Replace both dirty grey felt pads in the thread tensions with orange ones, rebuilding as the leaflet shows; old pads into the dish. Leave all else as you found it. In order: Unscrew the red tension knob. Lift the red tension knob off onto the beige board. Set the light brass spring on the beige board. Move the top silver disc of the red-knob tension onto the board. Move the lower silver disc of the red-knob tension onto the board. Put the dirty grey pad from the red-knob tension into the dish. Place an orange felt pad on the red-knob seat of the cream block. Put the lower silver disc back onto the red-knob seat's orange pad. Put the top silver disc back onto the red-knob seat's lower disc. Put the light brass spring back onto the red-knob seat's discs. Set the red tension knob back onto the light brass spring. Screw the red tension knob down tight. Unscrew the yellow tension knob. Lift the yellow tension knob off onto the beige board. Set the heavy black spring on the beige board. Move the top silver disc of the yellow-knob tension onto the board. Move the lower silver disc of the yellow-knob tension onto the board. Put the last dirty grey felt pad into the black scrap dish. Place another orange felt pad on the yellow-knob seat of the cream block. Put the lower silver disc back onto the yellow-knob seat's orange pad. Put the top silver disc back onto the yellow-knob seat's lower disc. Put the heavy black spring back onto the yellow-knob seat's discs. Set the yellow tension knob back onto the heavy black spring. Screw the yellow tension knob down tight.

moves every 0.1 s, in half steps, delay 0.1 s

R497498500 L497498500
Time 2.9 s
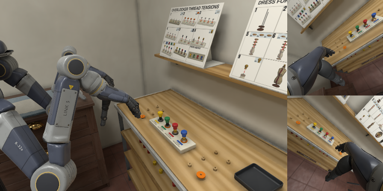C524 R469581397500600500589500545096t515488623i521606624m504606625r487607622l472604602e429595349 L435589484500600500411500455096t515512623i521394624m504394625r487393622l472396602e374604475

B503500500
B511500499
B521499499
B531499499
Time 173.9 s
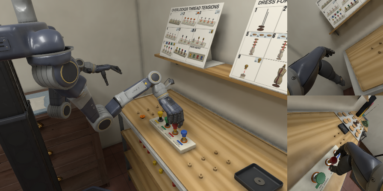C524 R525624447500600500581500441022t514521624i515572625m506544570r490541561l478539555e440601425 L440596553545587521422550463096t515512623i521394624m504394625r487393622l472396602e376608476

R498498499500400500500m500499503l501500504
R498500496500400500500t501500500m500500502l500500502
R498500496500400500500
R500500497500400500500
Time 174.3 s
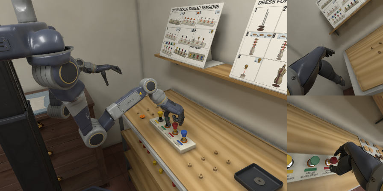C524 R525624447500600499600500505022t515521624i515573625m506543573r490541566l479539559e437606413 L440596553545587521422550463096t515512623i521394624m504394625r487393622l472396602e376608476

R500500497502402501500
R500500497502402501500
R500500497502400501500
R501500498502398501500
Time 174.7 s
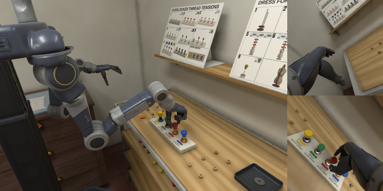C524 R525624447500600499569501573022t515521624i515573625m506543574r490541566l478539559e440607410 L440596553545587521422550463096t515512623i521394624m504394625r487393622l472396602e376608476

R501500498502400501500
R498498499502400501500
R498498499502400501500e583458516
R500498497500400500500
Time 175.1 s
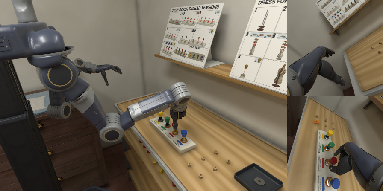C524 R525624447500600500489500599022t515521624i515573625m506543574r490541566l478539559e461599414 L440596553545587521422550463096t515512623i521394624m504394625r487393622l472396602e376608476

R498498499500402500500
R500498497500420500500
R500496500500440500500e548468481
R497496500500448500500e548474457
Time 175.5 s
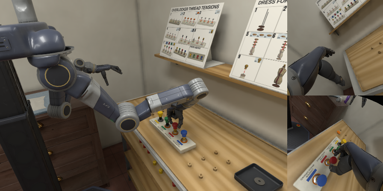C524 R525624447500600500437500577022t515521624i515573625m506543574r490541566l478539559e472591414 L440596553545587521422550463096t515512623i521394624m504394625r487393622l472396602e376608476

R497498497500450500500e550470451
R500500497500448500500e551460459
R498500499502450501500e546456474
R498500499502470501500
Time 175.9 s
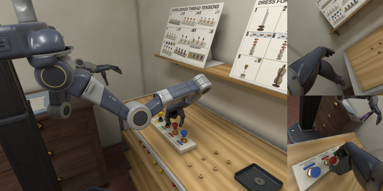C524 R525624447500600500409500542022t515521624i515573625m506543574r490541566l478539559e485582404 L440596553545587521422550463096t515512623i521394624m504394625r487393622l472396602e376608475

R498500499
hold
hold
R498498499500502500500t500504500i500495500
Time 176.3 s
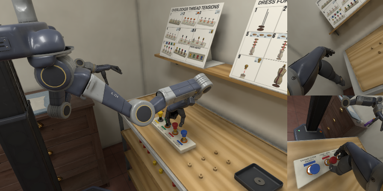C524 R525624447500600500408500538022t515521624i515573625m506543574r490541566l478539559e486581404 L440596553545587521422550463096t515512623i521394624m504394625r487393622l472396602e376608475

R498500499500504500500
R498500499500504500500t500504500i500495500
R498498499500504500500t500504500i500494500
R498498499500506500500i500494500
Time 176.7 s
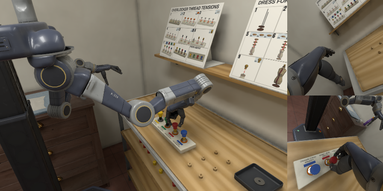C524 R525624447500600500409500541015t515526624i515568626m506543574r490541566l478539559e486582404 L440596553545587521422550463096t515512623i521394624m504394625r487393622l472396602e376608475

Rt500503500i500497500
R497500500500504497500i501495499
R497500500500506497500t501509498i502489497m500500498r500500498l501500499
R498498499500516500500t501515496i502483495m500500497r500500497l501500497
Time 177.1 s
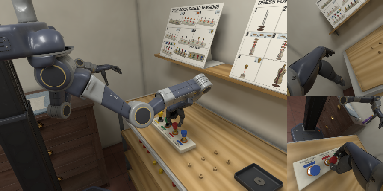C524 R525624447501600500410501544013t515526624i515566626m506544574r490541566l478539559e485582403 L440596553545587521422550463096t515512623i521394624m504394625r487393622l472396602e376608475

R498498499500530500500t501517495i502483494m500500497
R498498499500554500500t502518495i502482494m500500497r500500497
R498498499500578500500m500500497r500500497l500500498
R498498499500594500500m500500497l500500498
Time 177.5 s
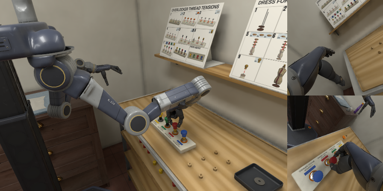C524 R525624447500600499435501576012t515527624i515564625m506544570r490540562l479539556e478591400 L440596553545587521422550463096t515512623i521394624m504394625r487393622l472396602e376608475

R498500499501602498500m500500497r500500497l500501498
R498500499501606498500
R498498499500608500500m500500497r500501497l500501498
R498498499502608501500
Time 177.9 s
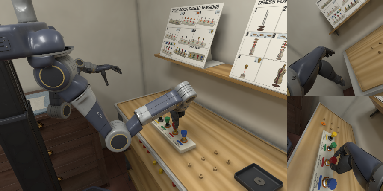C524 R525624447500600500500500600012t515528624i515565625m506544567r490540559l479540554e464600397 L440596553545587521422550463096t515512623i521394624m504394625r487393622l472396602e376608476

R498500499500608500500m500500497l500501498
R497500500500608500500m500501498r499501498l500501498
R497500500500606500500
R497500500500604500500
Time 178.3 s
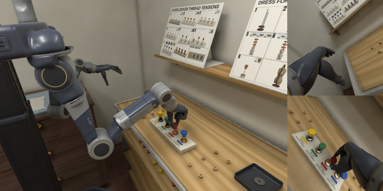C524 R525624447500600500574500567012t515528624i515565625m506544564r490542557l478542551e447607397 L440596553545587521422550463096t515512623i521394624m504394625r487393622l472396602e376608476

R497500500498604499500
R497500500498606499500
R497500500499608502500
R499500502499608502500
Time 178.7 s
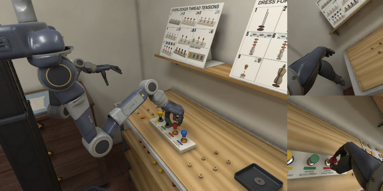C524 R525624447500600501598500482012t515528624i515565625m506545563r490542556l478542551e446607403 L440596553545587521422550463096t515512623i521394624m504394625r487393622l472396602e376608476

R499500502500608500500
R497498500500608500500
R499498502499606502500t504517495i503483495m500500499r500501500
R500498500499590502500
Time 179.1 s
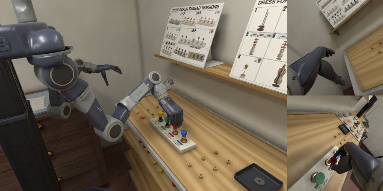C524 R525624447501600500554500416012t514528624i515565625m506545563r490542556l478542551e457599418 L440596553545587521422550463096t515512623i521394624m504394625r487393622l472396602e376608476

R500498500500570500500e514458573
R500498500502560501500e492454586
R499498502502558501500t505519495e495446585
R499498502500560503500e508436576
